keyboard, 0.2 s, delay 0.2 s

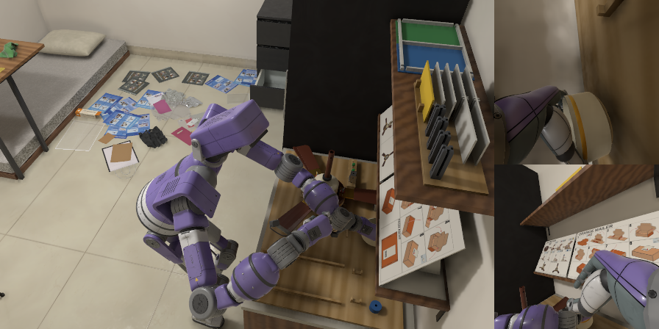R 218 1011 772, 22 57 79, 89 -45 8, 11, tips 15 28 124, 15 65 125, 7 44 74, -10 40 66. L 517 1326 941, 57 57 59, -72 -1 70, 96, tips 12 15 120, 21 -111 119, 4 -104 125, -12 -106 122. Base. Camera 2181, -1 71 71, 100 1 0

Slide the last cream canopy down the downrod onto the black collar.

L> a2 r6 s2 x5
